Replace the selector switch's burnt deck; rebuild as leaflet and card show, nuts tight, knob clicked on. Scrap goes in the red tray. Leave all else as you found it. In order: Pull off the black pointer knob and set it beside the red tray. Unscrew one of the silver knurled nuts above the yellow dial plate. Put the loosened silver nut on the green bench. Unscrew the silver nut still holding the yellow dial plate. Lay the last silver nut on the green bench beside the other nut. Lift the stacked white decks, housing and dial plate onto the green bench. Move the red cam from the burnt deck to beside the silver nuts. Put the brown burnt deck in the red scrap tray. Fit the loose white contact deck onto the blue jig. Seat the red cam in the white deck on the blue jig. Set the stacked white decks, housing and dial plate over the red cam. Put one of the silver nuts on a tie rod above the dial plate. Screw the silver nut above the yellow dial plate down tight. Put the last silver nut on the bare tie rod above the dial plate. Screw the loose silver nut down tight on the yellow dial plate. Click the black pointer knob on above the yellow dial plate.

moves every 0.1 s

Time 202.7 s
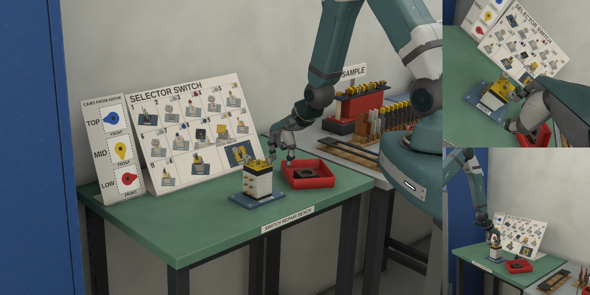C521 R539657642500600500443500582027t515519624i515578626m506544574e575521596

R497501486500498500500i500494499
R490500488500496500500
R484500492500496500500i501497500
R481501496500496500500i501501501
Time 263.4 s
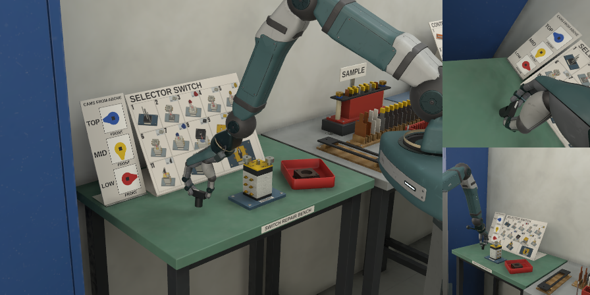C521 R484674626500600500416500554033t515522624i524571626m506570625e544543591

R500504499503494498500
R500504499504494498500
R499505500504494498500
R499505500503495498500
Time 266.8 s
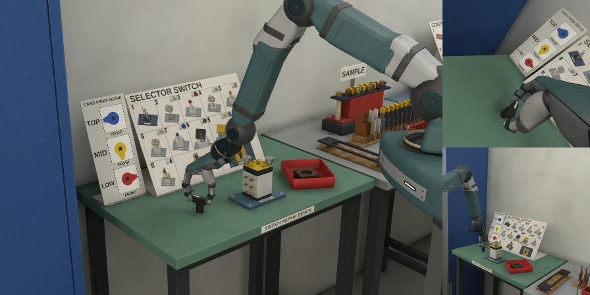C521 R484678626500600499417500555036t515521625i524572626m506572625e543546592

Rt500498500i500494500m500501500
Ri500493499
Rt501507499i499497499m500497499
Rt501512498i499495499m500493499
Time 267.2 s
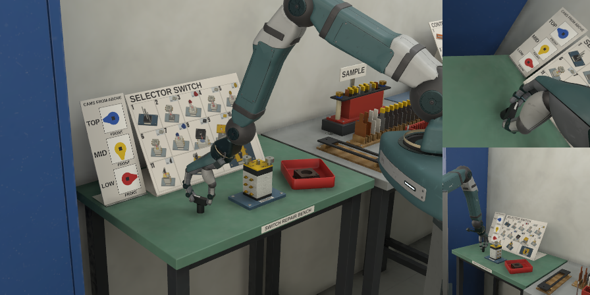C521 R484678626500600499417500555034t515520625i524567626m506571625e543546592

Ri499496499
Ri499495498
R500498500
R500494500
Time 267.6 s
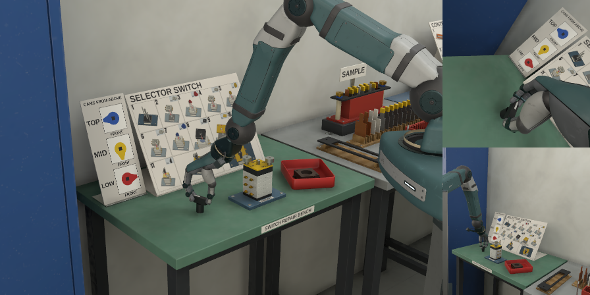C521 R484678626500600499417501555033t515521625i524567625m506570626e543546592

R500490500i499495499
R500487500
R500490500t501511498
R500495500m500494498
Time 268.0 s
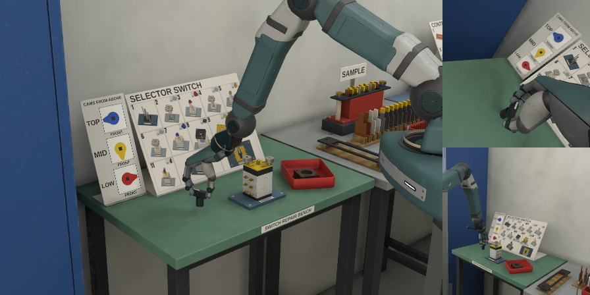C521 R483673626500600499417500555033t515521625i524567625m506570626e544543591

Rt500511498i499494499
hold
hold
R501490500t501512498
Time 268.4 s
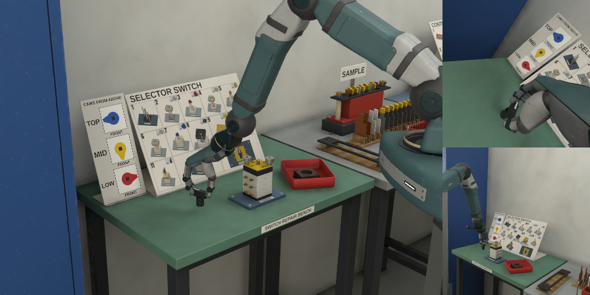C521 R484673626500600499417501555033t514521625i524567626m506570626e544543591

R503480502
R512469507500502500500m500493498
R522465512500504500500
R531465517500506500500t501513498
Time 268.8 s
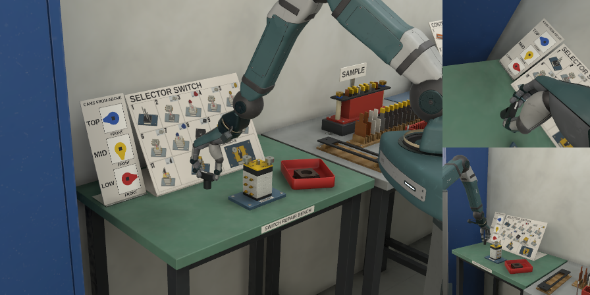C521 R490660630500600500419500559033t514521625i524567626m506570626e551533590

R537469520500508499500t501513497i499494498
R540472523500508499500
R541473524500509499500
R542474524500509499500
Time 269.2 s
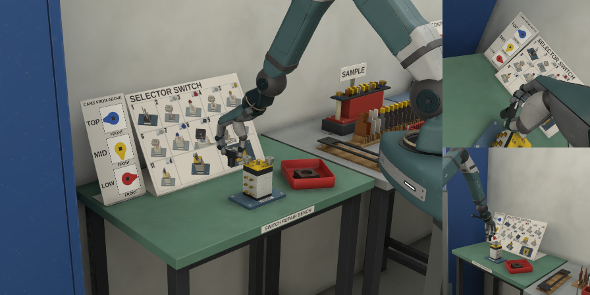C521 R507648639500600500427501568032t514521624i524567625m506570625e564522589

R542477523500509499500
R540488522499509499500
R535501520499508499500
R522512514500505499500
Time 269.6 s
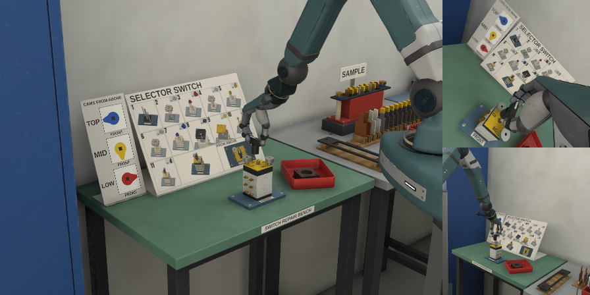C521 R522644646501600499436502577032t514521624i524567625m506570625e573517590

R509516506
R502511502
hold
hold
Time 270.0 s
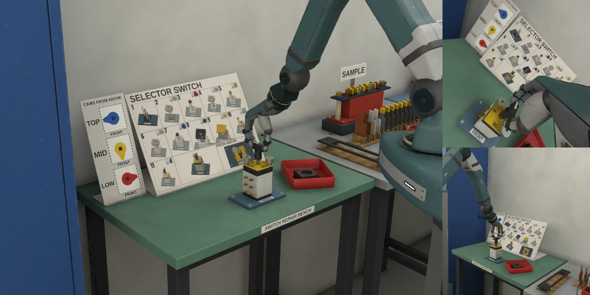C521 R523648647502600499436502577032t514521624i524567625m506570625e572520593

hold
R500500500
R501502500500501500500
R501505501
R501506501500501501500
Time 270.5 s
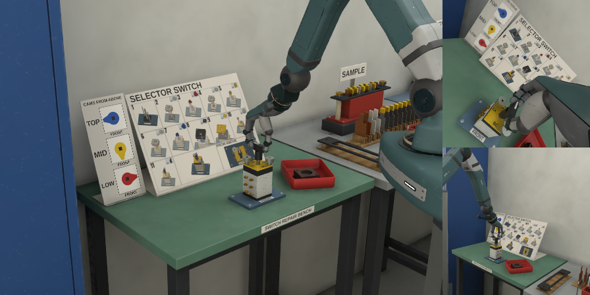C521 R523649648501600499437502578032t514521624i524567625m506570625e572520593

R500506500
R500504499500500500500
R500502500
hold
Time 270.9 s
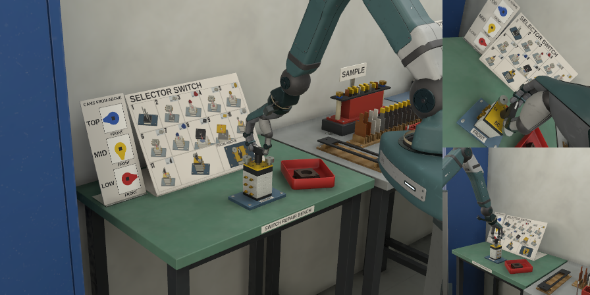C521 R523651648501600499437501578032t514521624i524567625m506570625e571521594

hold
R500500500
R500503500t501521496i498490498m500489496
R500506500t502531490i498485495m500484493
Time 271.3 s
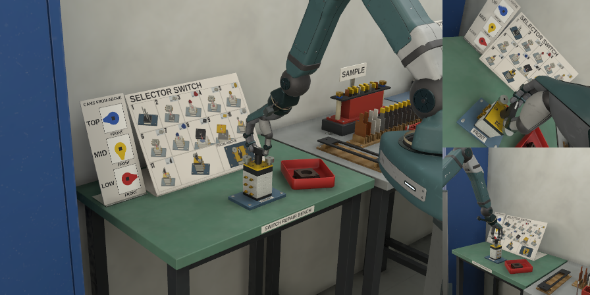C521 R524652647501600499437502578031t514522624i524567625m506569625e571521594

R500508500t502533489i498484495m500483493
R500509500i498484495
R500511501t503533489
R500513501t504533489m500485495
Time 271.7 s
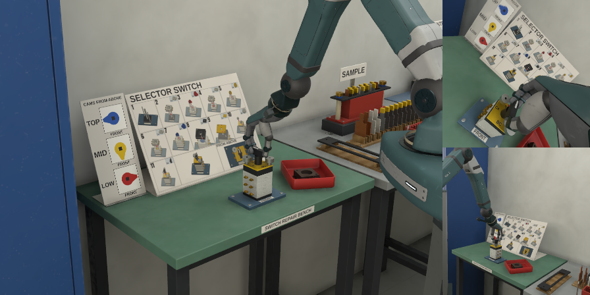C521 R523653647501600499437501578029t514522624i526565625m505567624e570522595

R500513501
hold
hold
R499508501t503532490i496486496m500487495
R499504501t503530491i496487496m500488496
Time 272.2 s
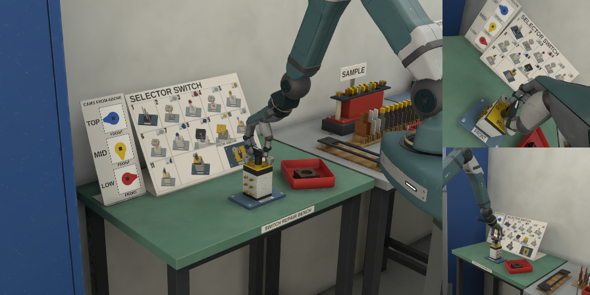C521 R523653647501600499437501578029t514522624i525565625m505566624e570522595

R499501501
R500498502t503529491i497487496m501489496
R500497502
Ri497487496
Rt503528492
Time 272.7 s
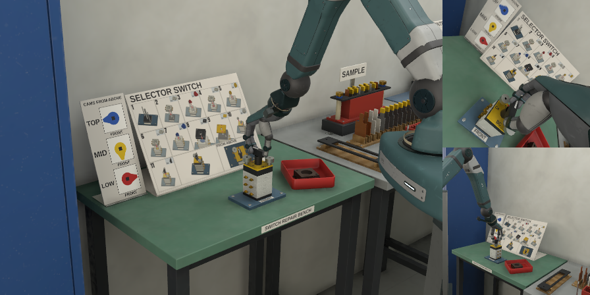C521 R524652647501600499437502578029t515522624i526566625m505567625e571522595

hold
hold
R500500500
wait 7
Rt502519496i497491498m500492497
Rt500506499i499497499m500498499
Rt500499500i500501500m500501500
Rt500497500i500503500m500503500
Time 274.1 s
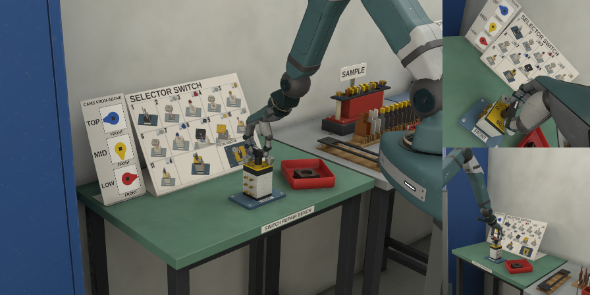C521 R523652647501600499437501578032t515521624i526567625m505568625e571522595

Rt500495500i500506500m500505500
Rt501486500i500518500m501517500
Rt501489500i500519499m501516500
Rt500494500i498510500m501509500
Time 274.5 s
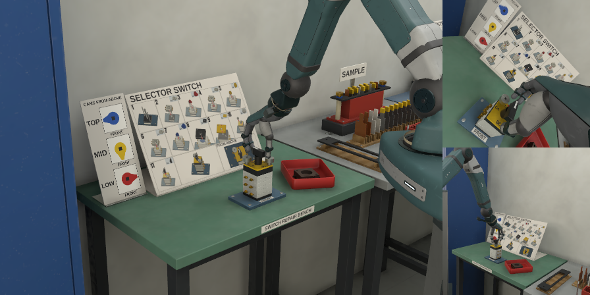C521 R524652647501600499437501578058t515510625i526583625m506582625e571522595

Ri498501500
Rt500501500
R500498500t500494500i499505500m500507500
R500489500t500482499i500518500m500519500
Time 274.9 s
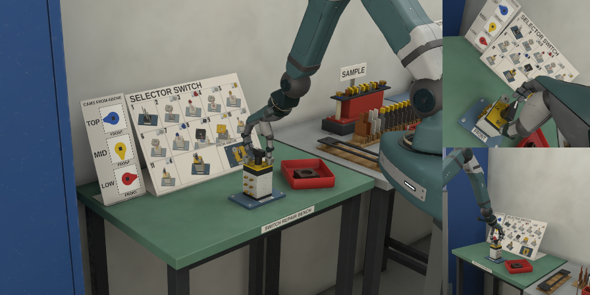C521 R524652647501600499437501578063t515508625i524586625m506586625e571522595

R501478498t500480498i500520499m500521500
R507469491
R514465483
R522468474
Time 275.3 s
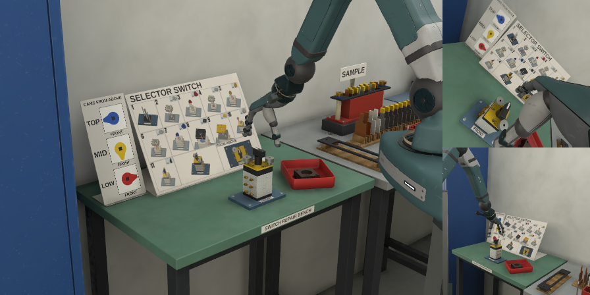C521 R526640644501600499437501578096t515489623i524605625m506606626e578514586

R527474467t500499500
R528479466
R525482469
R519487477
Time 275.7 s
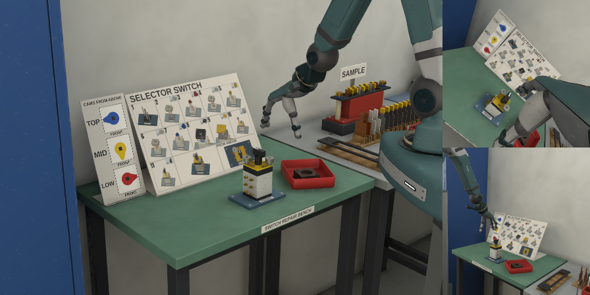C521 R537630630501600499437501578096t515488623i524605625m506607625e590505571

R512492485
R505496494
R501499498
hold
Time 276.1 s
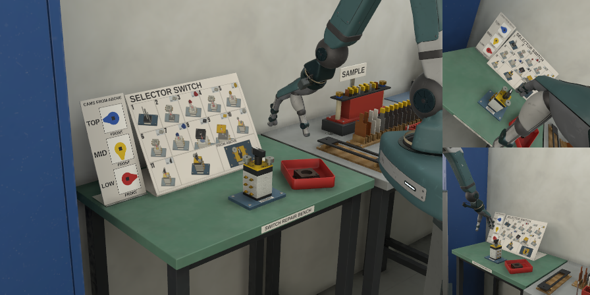C521 R541628626501600499437501578096t515488623i524605625m506607625e593503566

hold
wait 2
R499500501
hold
hold
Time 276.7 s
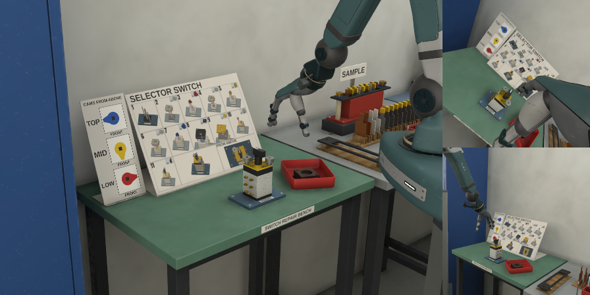C521 R540628626501600499437502578096t515488623i524605625m506607625e593503567

hold
hold
hold
hold
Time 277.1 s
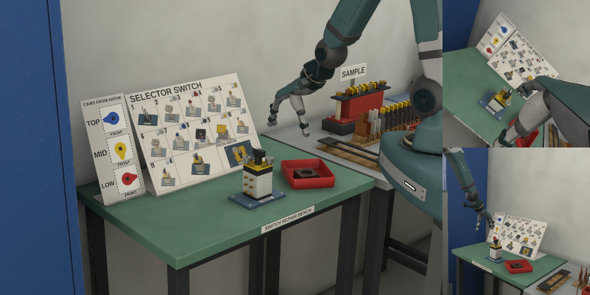C521 R540628626501600499437501578096t515488623i524605625m506607625e593503567

hold
hold
hold
hold
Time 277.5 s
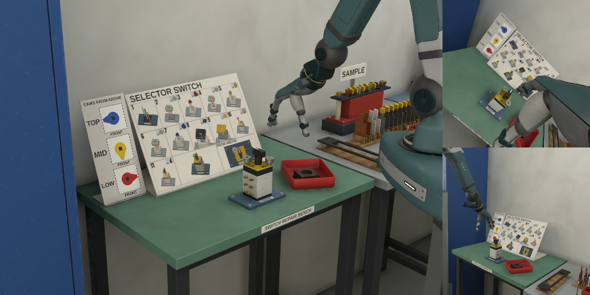C521 R540628626501600499437501578096t515488623i524605625m506607625e593503567

done
